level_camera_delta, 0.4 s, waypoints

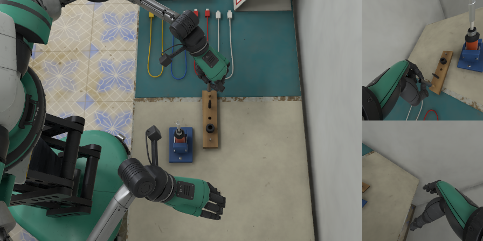R -14 1072 243, 0 100 0, 100 0 -10, 96, tips 15 -12 123, 21 106 124, 4 106 125, -13 107 122, -28 104 102. L 37 1255 617, 0 100 0, -76 0 65, 1, tips 18 -34 106, 19 -56 108, 6 -44 67, -10 -41 59, -21 -40 54. Camera 1347, -4 93 37, 100 4 0

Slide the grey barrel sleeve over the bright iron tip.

R500500500500500500500 L478422461498513499499t500498498i501504498m500500497r500499499l501499498
